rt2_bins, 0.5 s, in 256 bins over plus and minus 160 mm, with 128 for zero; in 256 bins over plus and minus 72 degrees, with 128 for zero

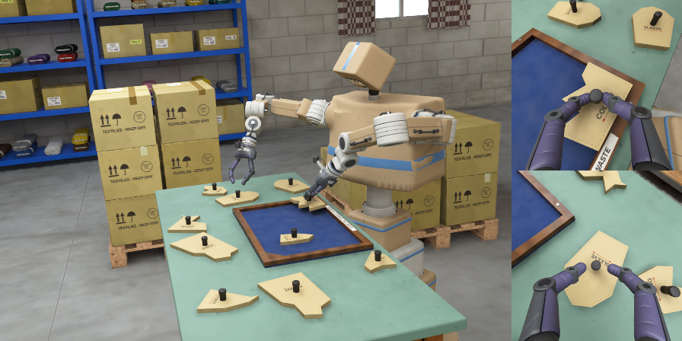R 401 -375 897, 54 20 -82, 34 -94 0, 31, tips 0 -24 146, 0 24 146. L 295 -78 875, 12 -67 -73, -98 -17 0, 12, tips 0 14 146, 0 -14 146. Base. Camera 1529 1257 1508, -57 -77 -28, -79 61 -7

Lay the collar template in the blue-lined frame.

0 128 128 128 128 128 128 191 128 128 128 128 128 128 127 128 119 128 128 128 255 128 128 128 128 128 128 128 128 128
